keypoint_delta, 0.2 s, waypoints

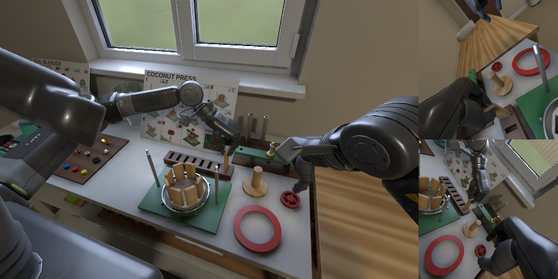R 166 331 262, 0 100 0, -10 0 100, 21, tips 15 22 124, 15 72 125, 6 43 74, -10 40 66, -21 39 60. L 43 435 458, 4 100 -2, -95 4 30, 0, tips 15 -36 124, 16 -56 126, 6 -44 69, -10 -40 61, -21 -39 56. Base. Camera 1288, -2 64 77, 100 4 0

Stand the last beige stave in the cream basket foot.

R500500500500500495499500504t500499500i500500500m500501500r500500499l500500499 L484465487500500500501501505t500494499i501507498m500500498r500499499l500499499 B500500500
